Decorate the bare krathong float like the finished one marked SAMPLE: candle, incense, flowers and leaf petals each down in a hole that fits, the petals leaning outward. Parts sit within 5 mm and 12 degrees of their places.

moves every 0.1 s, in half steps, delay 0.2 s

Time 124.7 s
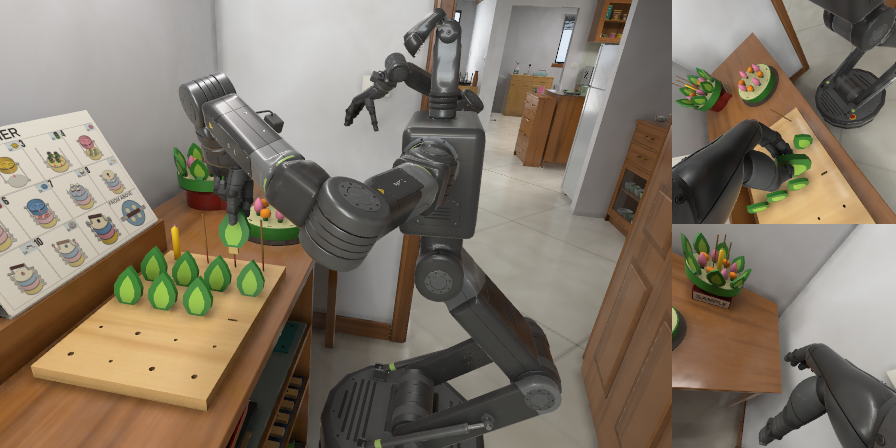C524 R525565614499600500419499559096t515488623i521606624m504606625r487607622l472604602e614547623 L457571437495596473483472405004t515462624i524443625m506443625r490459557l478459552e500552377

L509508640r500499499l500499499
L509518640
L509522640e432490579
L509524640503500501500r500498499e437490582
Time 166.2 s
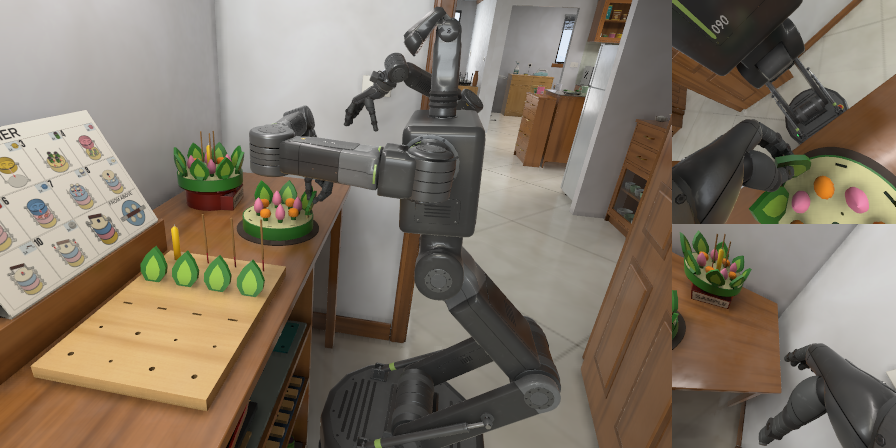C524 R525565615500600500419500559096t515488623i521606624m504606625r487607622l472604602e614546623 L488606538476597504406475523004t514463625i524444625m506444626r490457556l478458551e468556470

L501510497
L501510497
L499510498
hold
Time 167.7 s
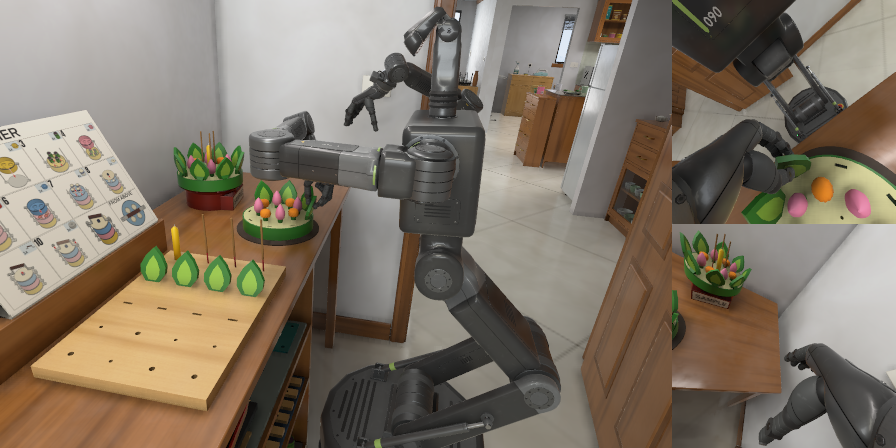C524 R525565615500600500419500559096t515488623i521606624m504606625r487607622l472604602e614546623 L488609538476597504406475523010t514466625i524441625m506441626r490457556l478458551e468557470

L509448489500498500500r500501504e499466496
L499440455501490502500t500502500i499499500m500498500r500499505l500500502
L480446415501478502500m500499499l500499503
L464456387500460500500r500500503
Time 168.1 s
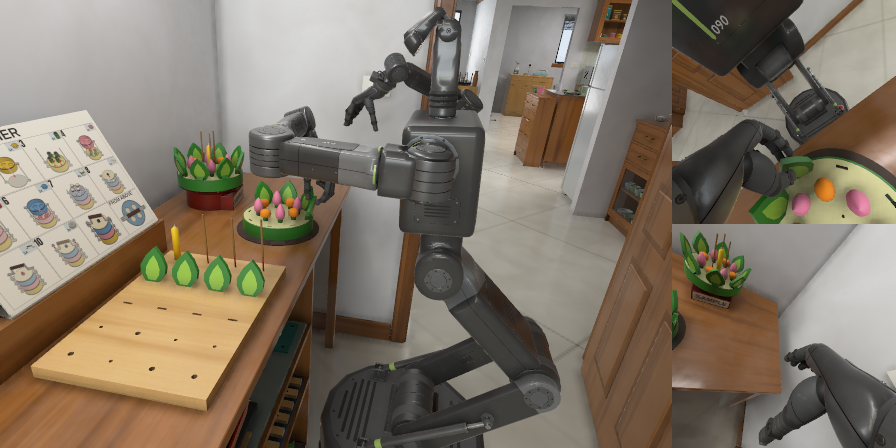C524 R525565615499600500419500559096t515488623i521606624m504606625r487607622l472604602e614546623 L489601535475597504405475521018t515469625i524437625m506437626r490459562l479461556e467552467

L460464378500444500500r500500502l500500502e490480358
L458470379500434500500l500500501e503482352
L458472379500432500500r500501501l500500501e517486352
L459474381500434500500r500501501l501500501e531490355
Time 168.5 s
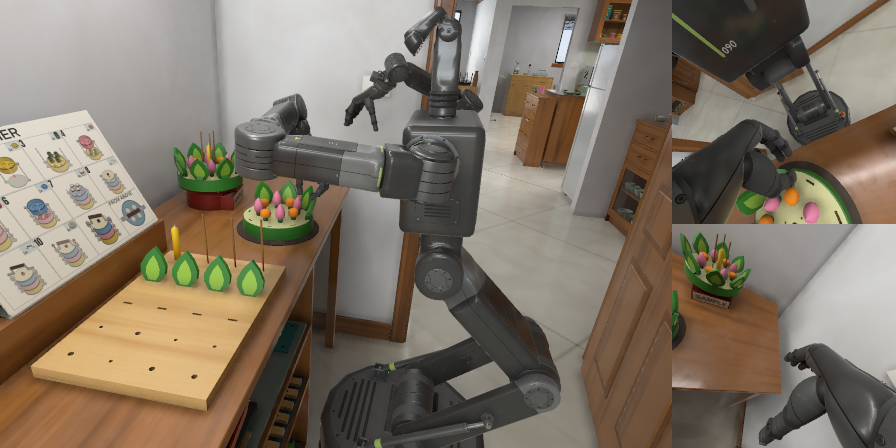C524 R525565614500600500419500558096t515488623i521606624m504606625r487607622l472604602e614546623 L482594515474597497404474493020t515471625i523436625m506436625r490459565l478460558e464549438

L458472379500434500500e545488358
L459474376498432501500
L457474377498432501500
L457476377498432501500l500501500
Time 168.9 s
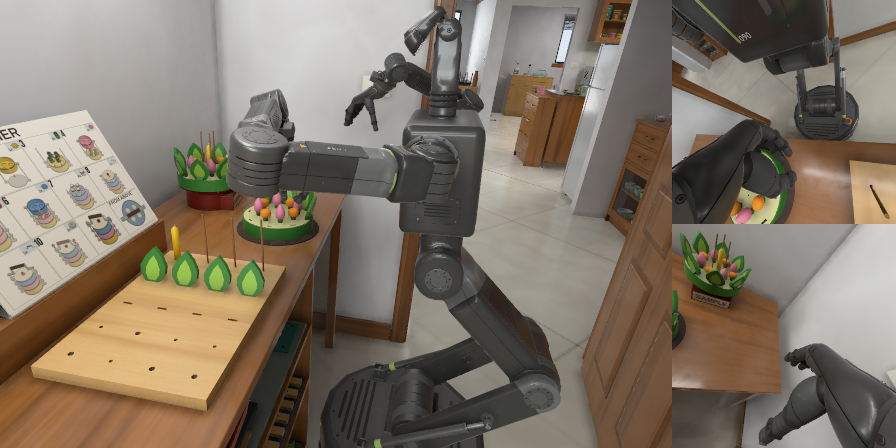C524 R525565615500600500419500559096t515488623i521606624m504606625r487607622l472604602e615546623 L474589490478597486418474450020t515471625i523436625m506436625r490460566l479460559e473547409

L458484379498434501500
L458506382498434501500
L459532388498436501500
L469566410498446501500e572524435
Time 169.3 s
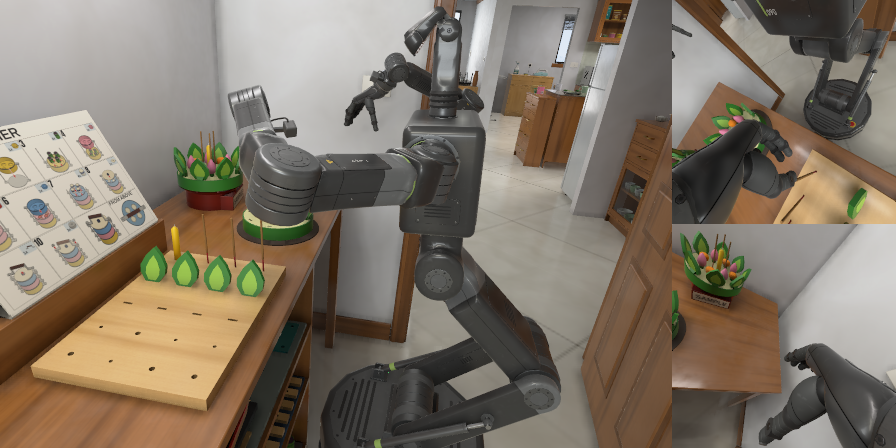C524 R525565614499600500419500559096t515488623i521606624m504606625r487607622l472604602e615546623 L465586463487596476455473415020t515471625i523436625m506436625r490460566l479461559e488549387

L478584438498460501500e553524457
L487578466498478501500e531520477
L494556484500492500500e515512490
L497528495500498500500
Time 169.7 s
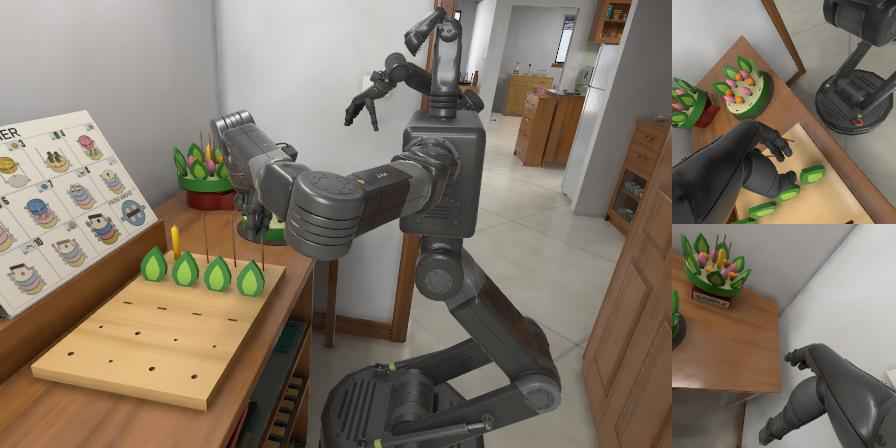C524 R525565614499600500419499559096t515488623i521606624m504606625r487607622l472604602e614547623 L461600448495596473482472406020t515471625i523436625m506436625r490460566l479461559e499554377

hold
hold
hold
hold
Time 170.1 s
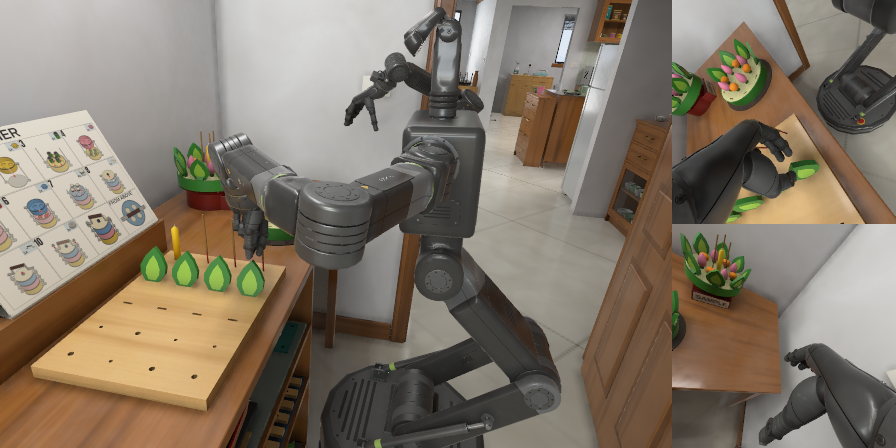C524 R525565614499600500419499559096t515488623i521606624m504606625r487607622l472604602e614547623 L460604448495596473483472406020t515471625i523436625m506436625r490460566l479461559e500555377

hold
L499500503
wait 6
L497520495
L497540488
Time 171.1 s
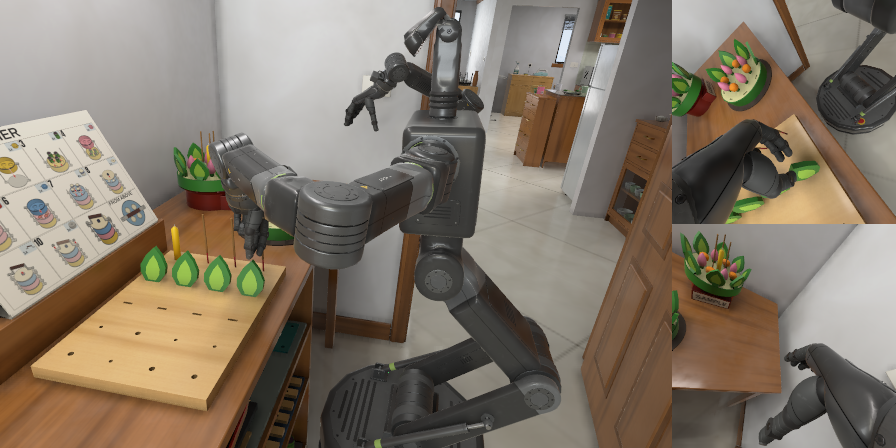C524 R525565614499600500419499559096t515488623i521606624m504606625r487607622l472604602e614547623 L460604448495596473483472406020t515471625i523436625m506436625r490460566l479461559e500555377

L496550483
L497546485t500496500i500503500m500502500
L496530491t500494500i500505500m500504500
Lt500494500
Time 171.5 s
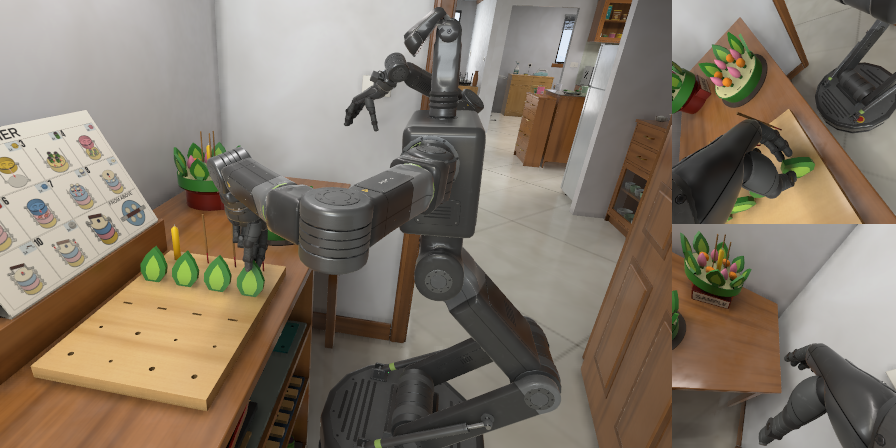C524 R525565614499600500419499559096t515488623i521606624m504606625r487607622l472604602e614547623 L460613446495596473483472406019t515470625i523437625m506436625r490460566l479461559e501557376

Lt500494500i500505500m500504500
Lt500494500i500505500m500504500
Lt500494500i500505500m500504501
Lt500498499i500501499m501500500
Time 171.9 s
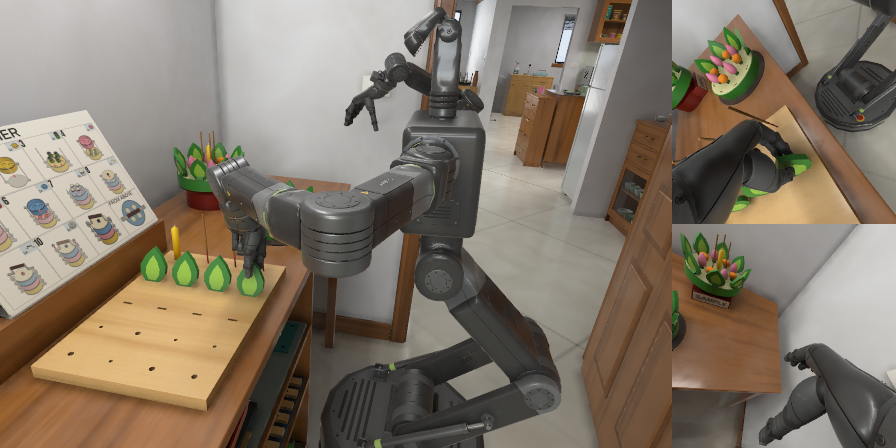C524 R525565614499600500419499559096t515488623i521606624m504606625r487607622l472604602e614547623 L460614445495596473483472406007t515464625i524442626m506441625r490460566l479461559e502558376

Lt501492497i499503498m500502498r500500499
Lt502487495i499506498m500504497r500500497l500499498
Lt502484494i499508498m499507497l501500497
L500494500i499508497r500500497l501499497
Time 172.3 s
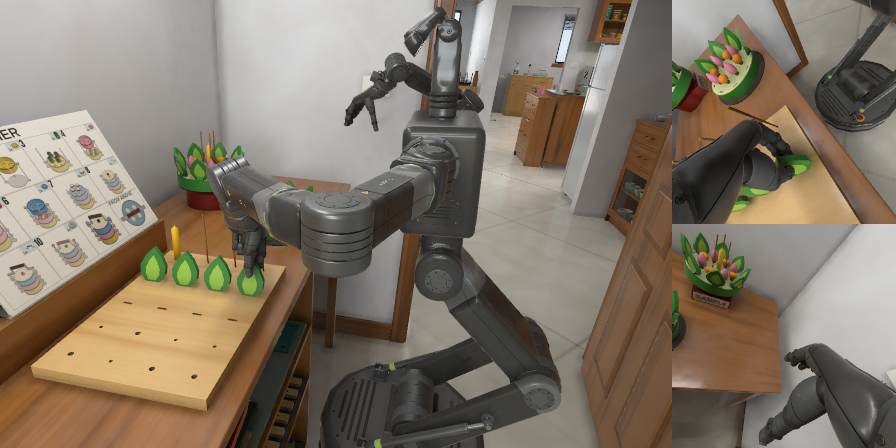C524 R525565614499600500419499559096t515488623i521606624m504606625r487607622l472604602e614547623 L460614445495596473483472406005t515462625i524443625m507442625r490460565l479461559e502558376

L500468500i498508497r500500497l501499498
L498434501500498500500r500500497l500500498
L496396508500490500500t502486495r500500497l500500498
L494372516500478500500
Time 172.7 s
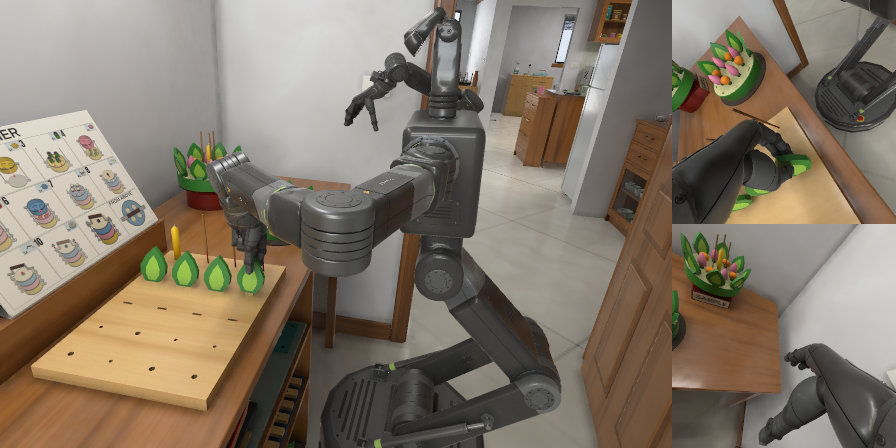C524 R525565614499600500419499559096t515488623i521606624m504606625r487607622l472604602e614547623 L460606445495596473484472405004t515461624i524443626m506442625r490460561l479460555e502556376

L488364537500462500500r500499497l500499498e472460519
L483374557502450499500e457452536
L474412591502444499500e439454557
L469450619502442499500r499499499l500499498e424458574
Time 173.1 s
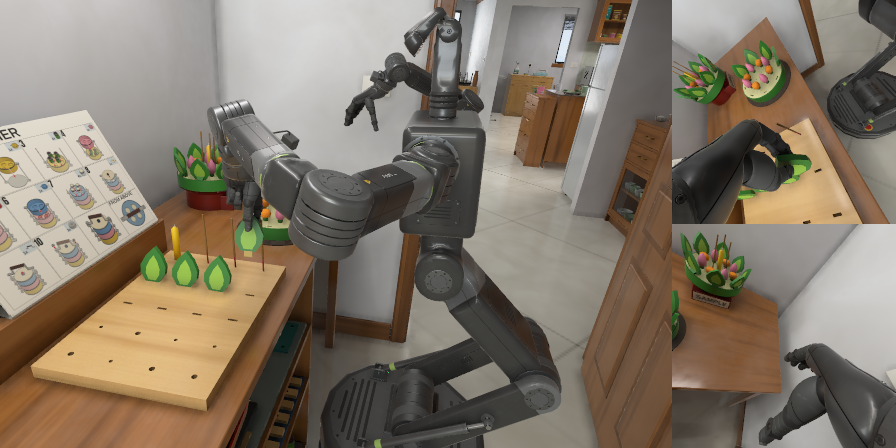C524 R525565614499600500419499559096t515488623i521606624m504606625r487607622l472604602e614547623 L458580454503596473510473404004t515461624i524443626m506442625r491459558l479459553e497549380

L465492636499444498500e419466587
L462514638502444499500e424472596
L463528640503442501500r500499499e430474604
L463528640501442502500
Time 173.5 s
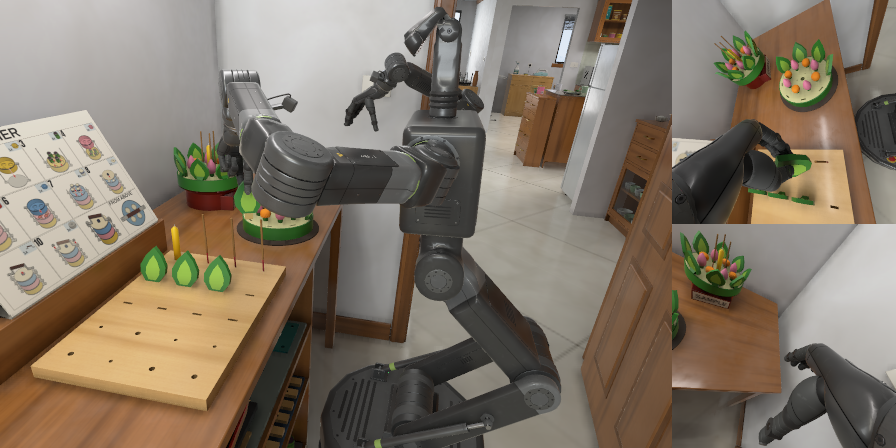C524 R525565614500600500419500559096t515488623i521606624m504606625r487607622l472604602e614547623 L451579481514596477546473415004t515461624i524443626m506442625r490459557l478459551e481542396

L465528639501444502500
L466530637502444503500
L466530637502442503500
L465530636502442503500e474490645
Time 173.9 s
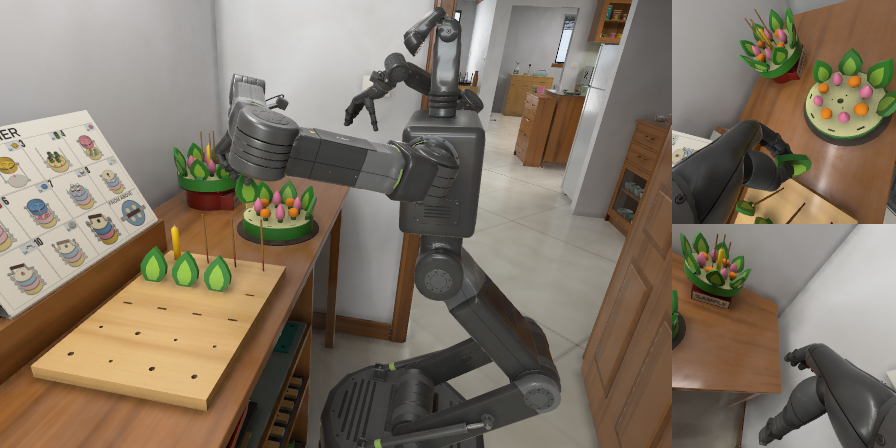C524 R525565614500600500419500559096t515488623i521606624m504606625r487607622l472604602e614547623 L446584506520596483572473436004t515461624i524443626m506442625r490458556l478459551e470538421

L465534636501444502500e486496653
L466538633501446502500e498506657
L470552621501456502500e507526644
L474564601502468503500e513538621
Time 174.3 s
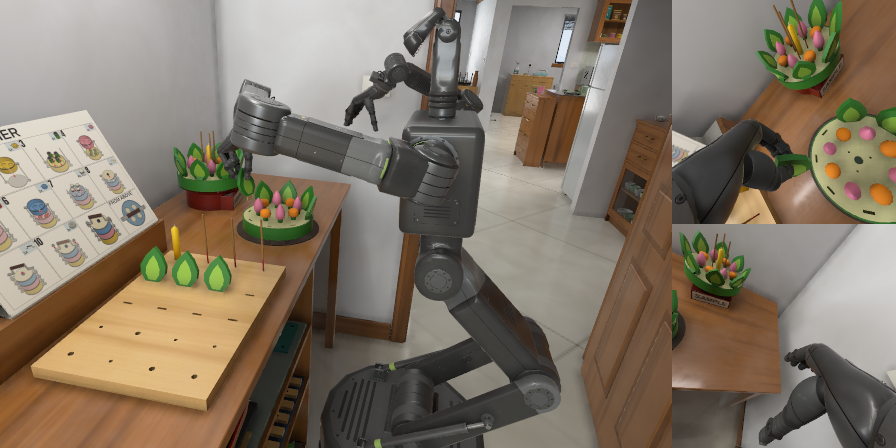C524 R525565615500600500419500559096t515488623i521606624m504606625r487607622l472604602e614547623 L439590534525596492591474468004t515461624i524443626m506442625r490458556l478459551e466537451

L483566564502482503500e510540577
L492556527e504532538
L497534502501498502500e499518510
hold
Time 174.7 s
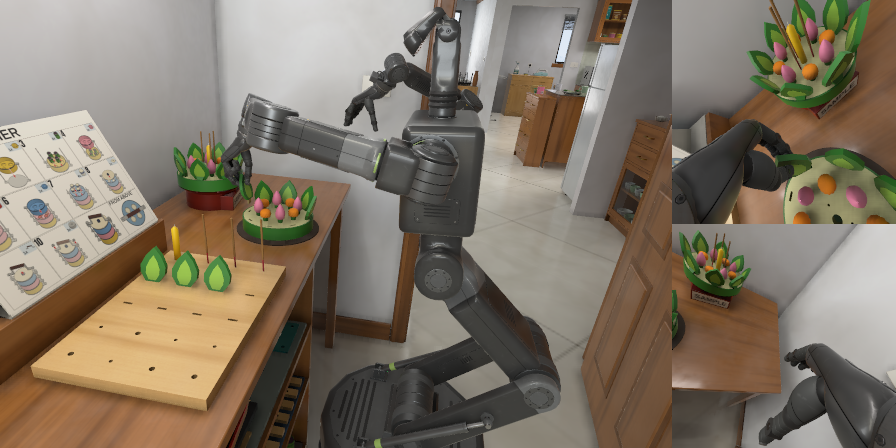C524 R525566615500600500419500559096t515488623i521606624m504606625r487607622l472604602e614547624 L436602549525597496595475482004t515461624i524443626m506442625r490458556l478459551e468544469

hold
hold
hold
hold
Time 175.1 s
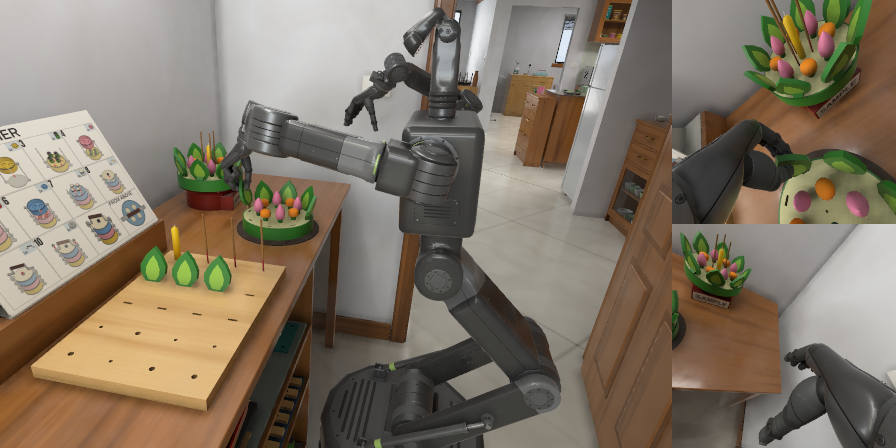C524 R525565615500600500419500559096t515488623i521606624m504606625r487607622l472604602e614547624 L436604549524597496595475482004t515461624i524443626m506442625r490458556l478459551e468545469

L499498496
L501498494
hold
hold
hold
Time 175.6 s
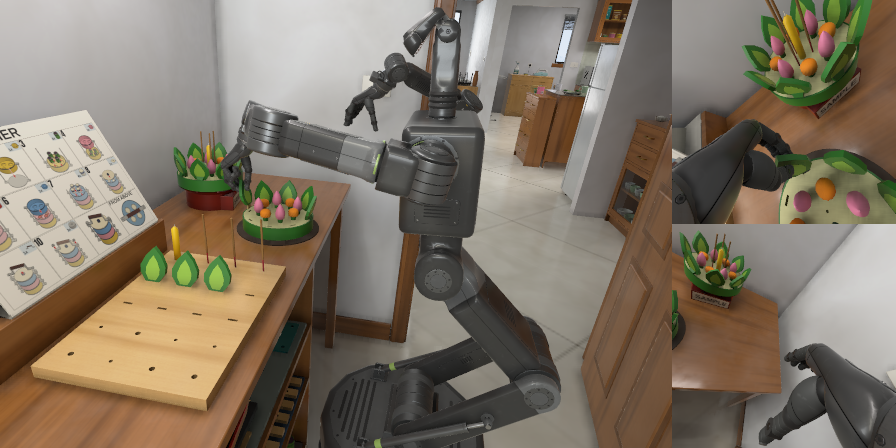C524 R525565615500600500419500559096t515488623i521606624m504606625r487607622l472604602e614547624 L436604549524597496595475482004t515461624i524443626m506442625r490458556l478459551e468545468

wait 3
L501500497500496500500
L503502498500488500500
L505504497500486500500
L503504498
L502504499
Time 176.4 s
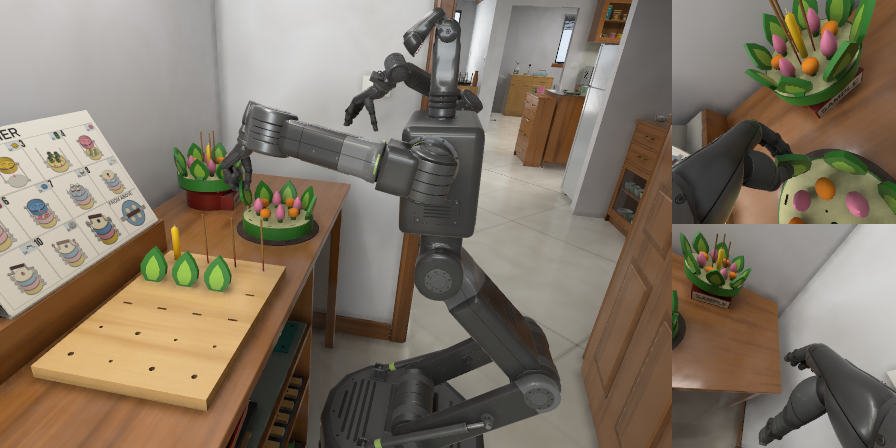C524 R525565615500600500419500559096t515488623i521606624m504606625r487607622l472604602e614547624 L436604548525597497596475486004t515461624i524443626m506442625r490458556l478459551e468545469

L502506499
L501506497
L501508497
L501510497
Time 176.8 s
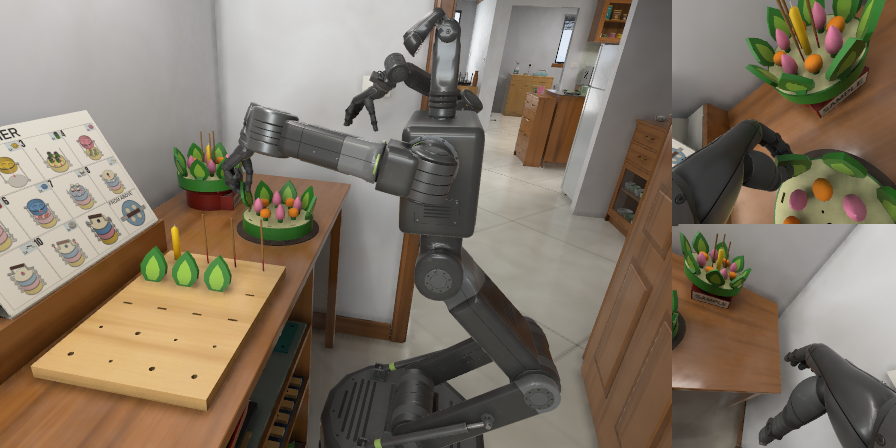C524 R525565615500600500419500559096t515488623i521606624m504606625r487607622l472604602e614547624 L436606548525597498596475488004t515461624i524443626m506442625r490458556l478459551e468546469

L502512499
L502510499
L501510497
L501508497
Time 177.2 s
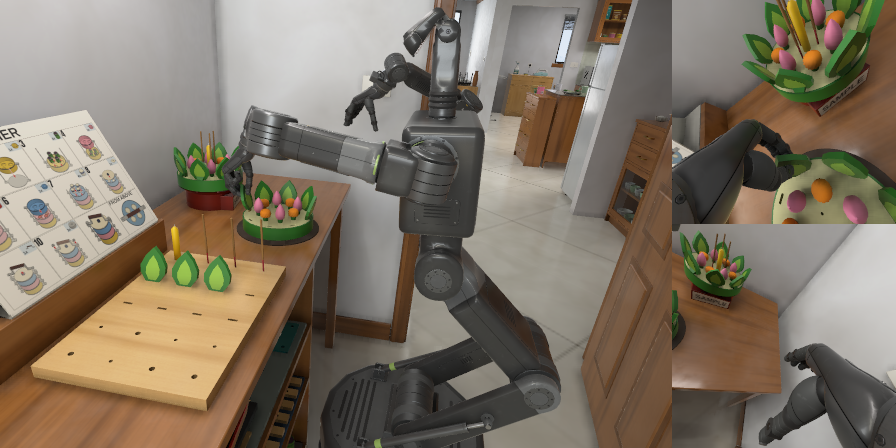C524 R525565615500600500419500559096t515488623i521606624m504606625r487607622l472604602e614547624 L436608549525597498596475488004t515461624i524443626m506442625r490458556l478459551e468547469

Lt501487496m500507497r500499500
hold
hold
Lt501488496m499506497
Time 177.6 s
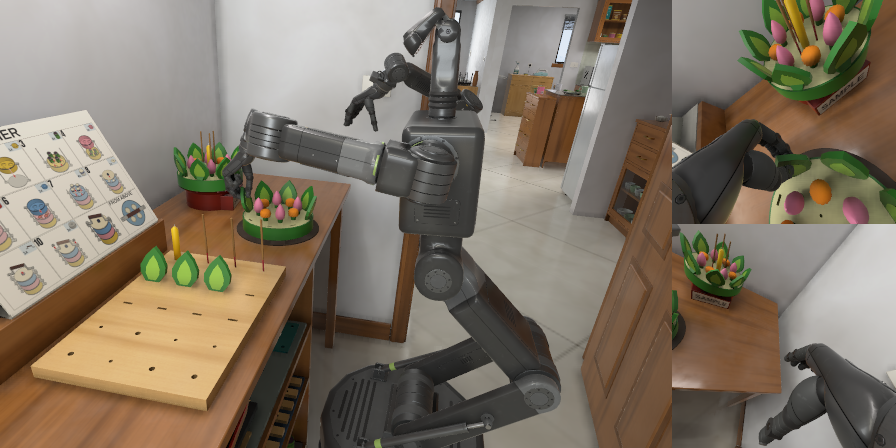C524 R525565615500600500419500559096t515488623i521606624m504606625r487607622l472604602e614547624 L436609548525597498596475488004t515462625i523444625m507442625r490457556l478459551e468548469

Lt501494498i500503499m500503499
Lt500501500i500499500m500499500
hold
Lt500501500i500498500m500498500
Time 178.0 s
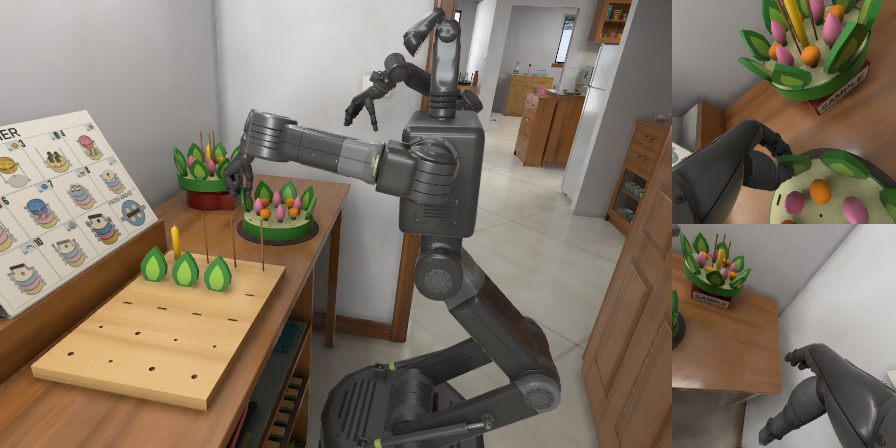C524 R525565615500600500419500559096t515488623i521606624m504606625r487607622l472604602e614547624 L436609548525597498596475488007t515463625i524443626m507441625r490457556l478459551e468548469

Lt500502500i500498500m500498500
Lt500504500i500496500m500496500
L499492498t500505500i500496500m500496500r500502503l500500503
L493470497m500498500r500503504l500501503
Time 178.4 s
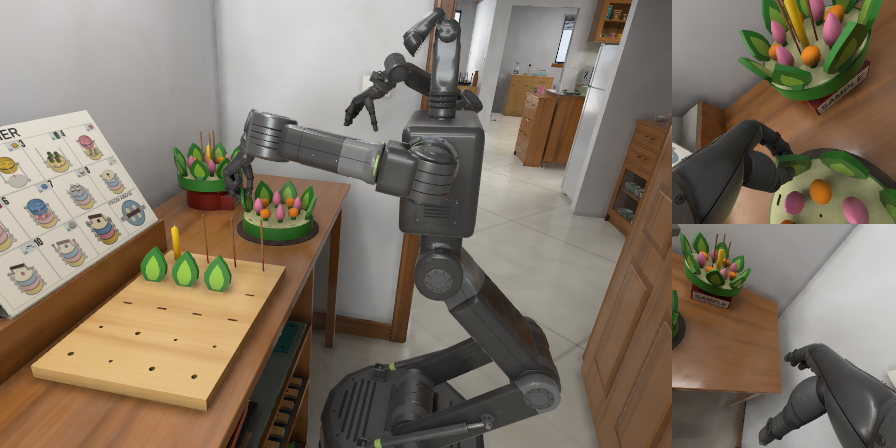C524 R525565615500600500419500559096t515488623i521606624m504606625r487607622l472604602e614547624 L436609548525597498596475488011t514466625i524440626m507439625r490457556l478459551e468548469

L489446491r500502506l501502506
L492438452501510502500t501502500i500498500m500499500l500501504e493462450
L501446408500522500500e486460399
L508456377502542499500r500500502l500500502
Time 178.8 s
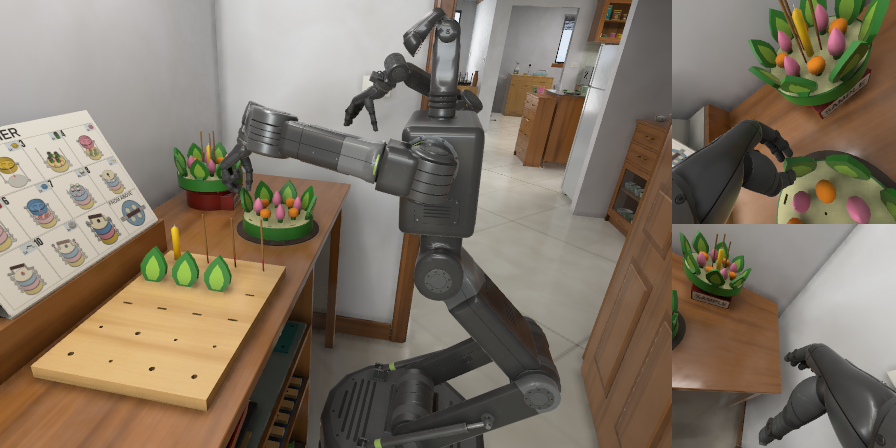C524 R525565615500600500419500559096t515488623i521606624m504606625r487607622l472604602e614547624 L435600543524597497596476484018t515470625i524436626m507436625r490460563l478460557e467543466

L514464369501558497500r500500502
L514472369499566498500r500500502
L514472369498568497500r500500502l501500501
L515474370498568497500e526508370
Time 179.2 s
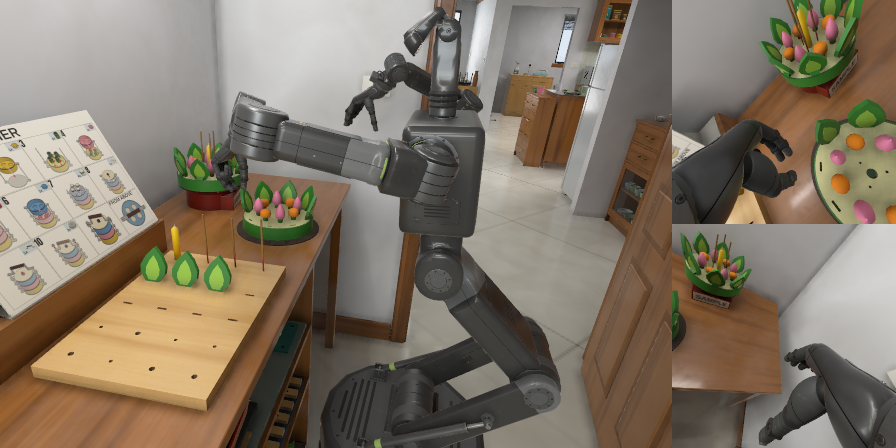C524 R525565614500600500419500558096t515488623i521606624m504606625r487607622l472604602e614546623 L437593517521597488583476449020t515470625i524436626m507436625r490460565l478460558e466540437

L514474369499570498500e535510379
L514474369499570498500l500501501e542514386
L514472366499568498500e545518398
L514476366497568499500e547520409
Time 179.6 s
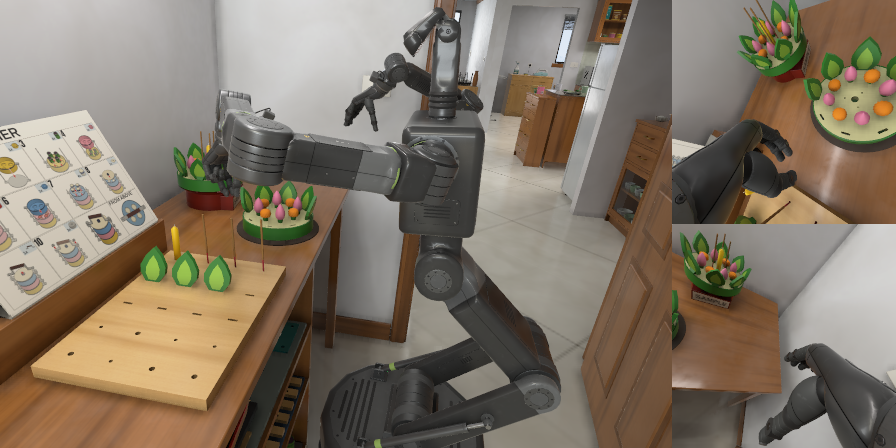C524 R525565615499600500419500559096t515488623i521606624m504606625r487607622l472604602e615546623 L439588494515597479555475420020t515470625i524436626m507436625r490460566l479461559e472543411

L514482366497570499500e548520420
L513504371496570498500e547524430
L512532377496568498500e546530439
L507566402499556498500e535534455
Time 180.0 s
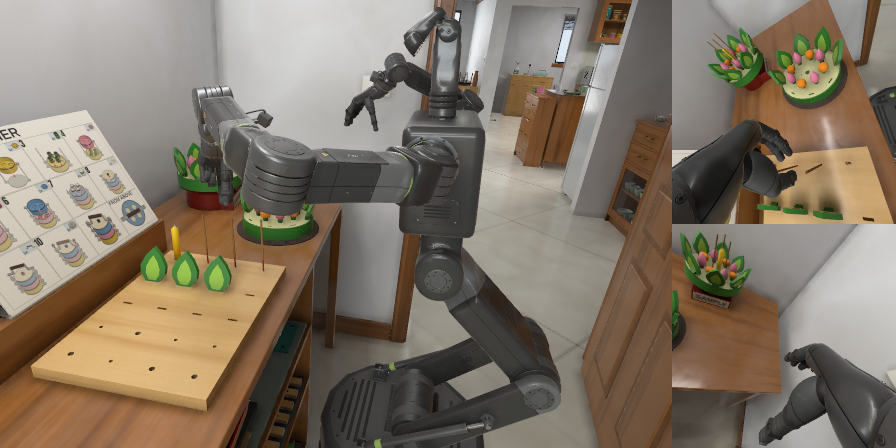C524 R525565614499600500419500559096t515488623i521606624m504606625r487607622l472604602e615546623 L441586468503596473513473405020t515470625i524436626m507436625r490460566l479461560e482547394

L502588431499542498500
L500582460499524498500
L497558481
L497530492
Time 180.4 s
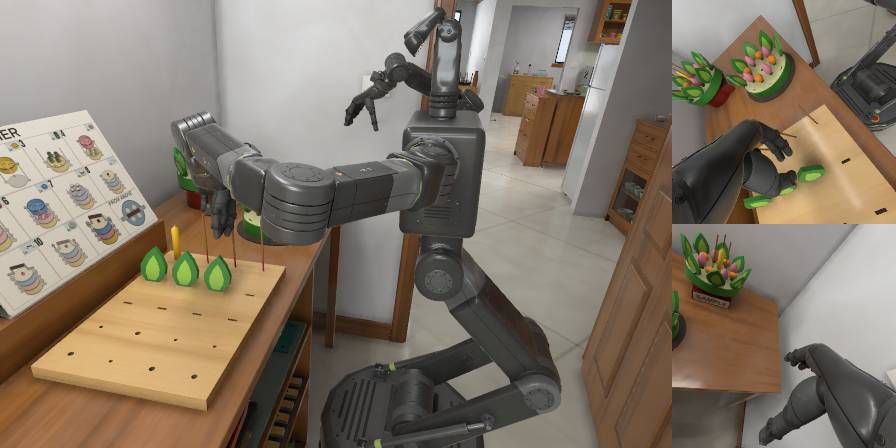C524 R525565614499600500419499559096t515488623i521606624m504606625r487607622l472604602e614547623 L442600452495596473483473405020t515470625i524436626m507436625r490460566l479461560e488554387

hold
hold
hold
hold
hold
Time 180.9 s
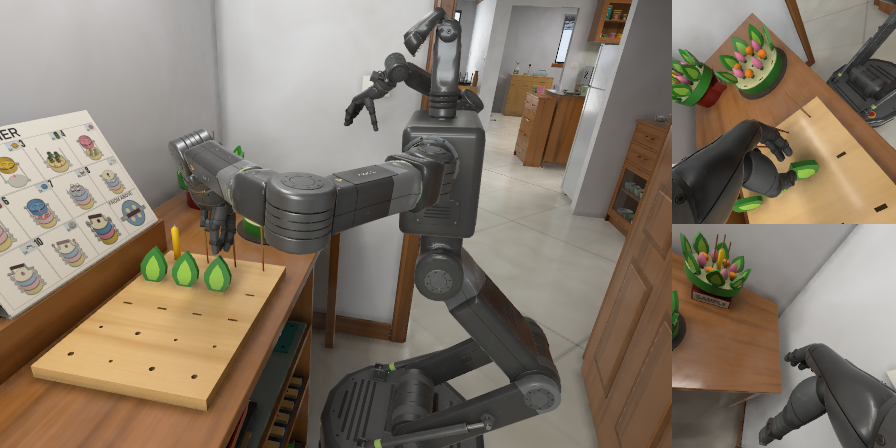C524 R525565614500600500419500559096t515488623i521606624m504606625r487607622l472604602e614547623 L442604451495596473483472405020t515470625i524436626m507436625r490460566l479461560e489555386

L499498503
hold
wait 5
L498522494500502500500
L497542488
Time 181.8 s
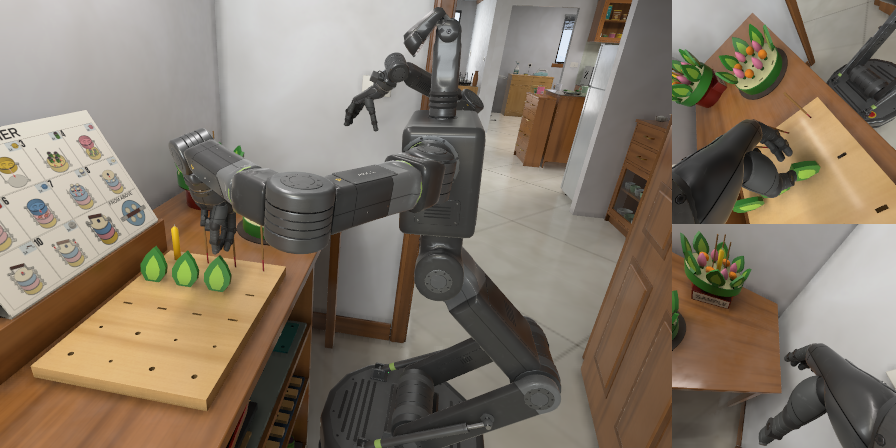C524 R525565614500600500419500559096t515488623i521606624m504606625r487607622l472604602e614547623 L442604452495596473483472405020t515470625i524436626m507436625r490460566l479461560e488555386

L498552482
L497546485t500496500i500504500m500503500
L498530489t500494500i500506500m500505500
Lt500494500i500506500
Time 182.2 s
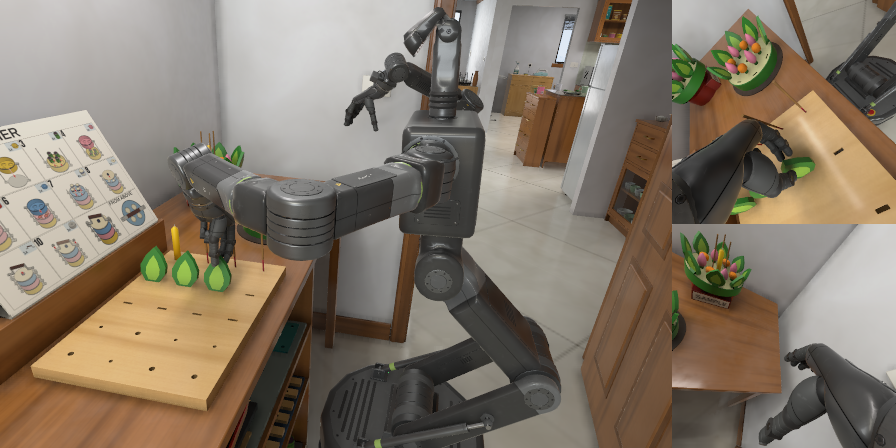C524 R525565614500600500419500559096t515488623i521606624m504606625r487607622l472604602e614547623 L442613449495596473482472406018t515470625i524436626m507436625r490460566l479461560e489558385

Lt500494500i500506500m500505500
Lt500494499i500506499m500505500
Lt500498499i500507499m500505500
Lt500495498i499503499m500501499
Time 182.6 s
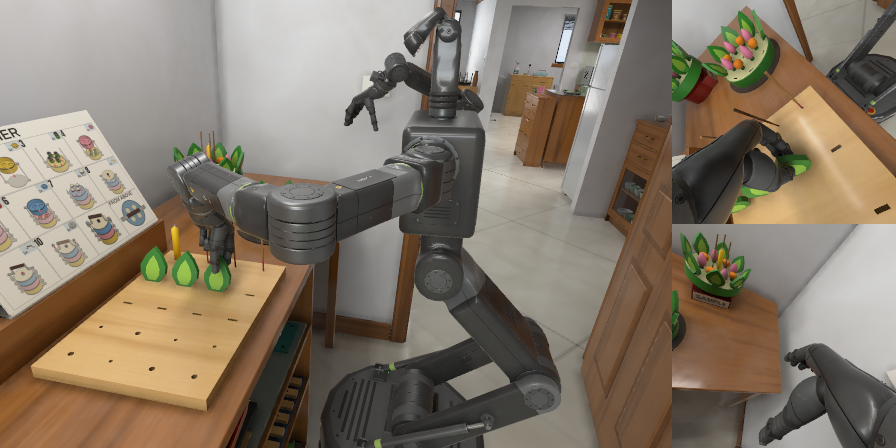C524 R525565614499600500419500559096t515488623i521606624m504606625r487607622l472604602e614547623 L441614449495596473482472406006t515464625i524444626m507443626r490460566l479461560e490559385

Lt501489496i499504498m499502498r500500498l500499498
Lt502482494i498505497m499504497r500500497l501500497
Li498507497m499506497r500500497l501500497
L500494500r500500497l501499497
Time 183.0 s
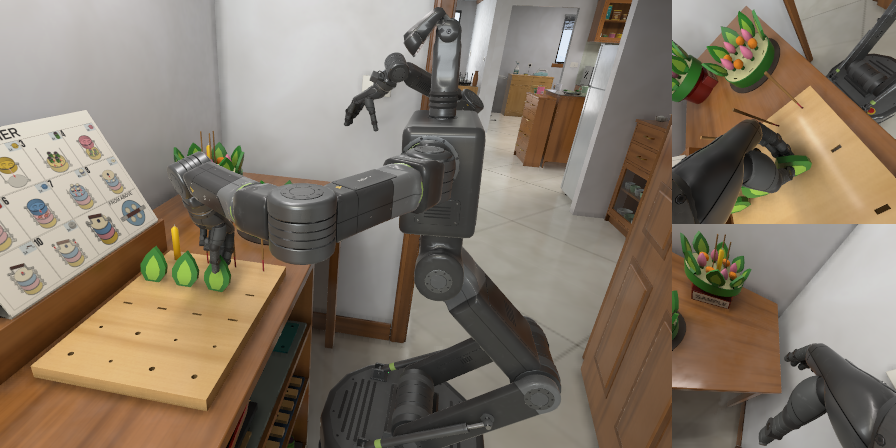C524 R525565614500600500419500559096t515488623i521606624m504606625r487607622l472604602e614547623 L441614449495596473482472406004t515463624i524444625m506442625r490460564l479461558e490559385

L500470500i498508497r500500497l501500497
L500440500500504500500t502486495r500500497l500500498e500476500
L501406502500518500500r500500497l500500498
L503384505500534500500
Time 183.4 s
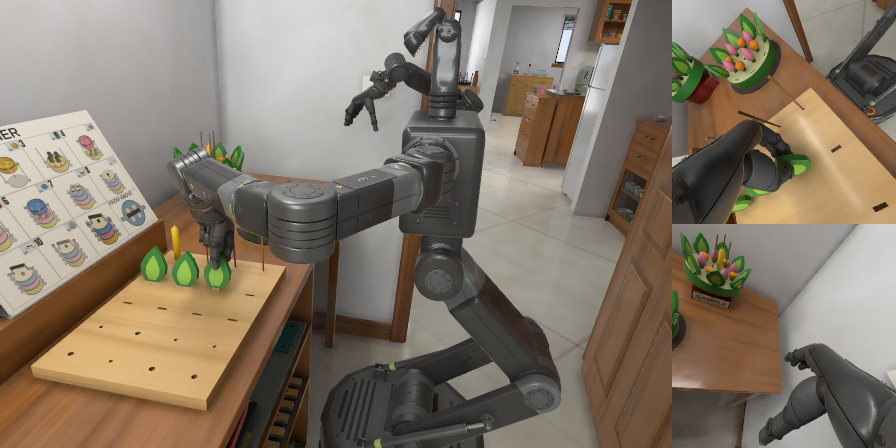C524 R525565614500600500419500559096t515488623i521606624m504606625r487607622l472604602e614547623 L441609449495596473481473406004t515462624i523443625m506443625r490460561l479461555e490557385

L506380513500552500500r500499497l500499498
L508384516500566500500
L515390526499574498500e461454550
L521402539499574498500t501486495r499499499l500499499
